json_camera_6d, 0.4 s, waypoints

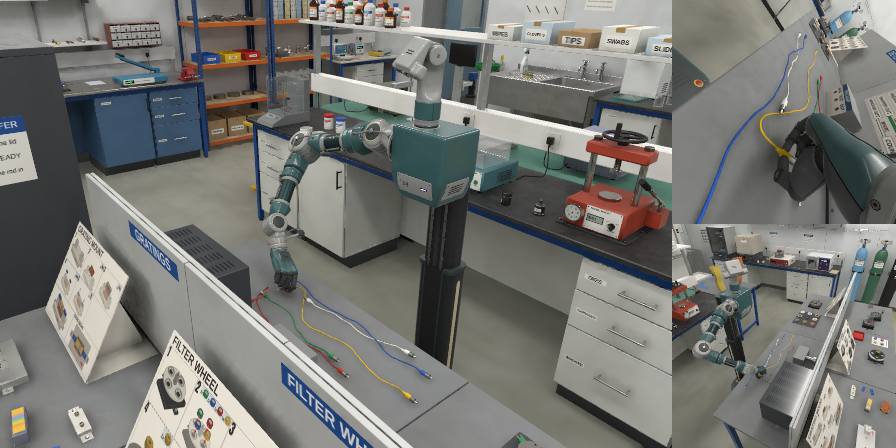R -174 222 1728, -22 94 27, 59 35 -73, 0, tips 18 36 105, 19 57 107, 7 45 62, -10 44 55, -22 42 51. Base. Camera 946, 1 -91 -42
{"arm": {"position": [-0.174, 0.222, 1.728], "rotation": [0.774, -0.002, 0.633, 0.595, 0.346, -0.726], "gripper": 0.000, "thumb": [0.018, 0.036, 0.105], "index": [0.019, 0.057, 0.107], "middle": [0.007, 0.045, 0.062], "ring": [-0.010, 0.044, 0.055], "little": [-0.022, 0.042, 0.051]}, "base": [0.000, 0.000, 0.000]}

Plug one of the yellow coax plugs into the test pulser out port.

{"arm": {"position": [-0.180, 0.238, 1.714], "rotation": [0.602, -0.081, 0.795, 0.780, 0.272, -0.563], "gripper": 0.000, "thumb": [0.020, 0.053, 0.096], "index": [0.023, 0.039, 0.095], "middle": [0.007, 0.045, 0.062], "ring": [-0.011, 0.043, 0.055], "little": [-0.022, 0.042, 0.051]}, "base": [0.000, 0.000, 0.000]}
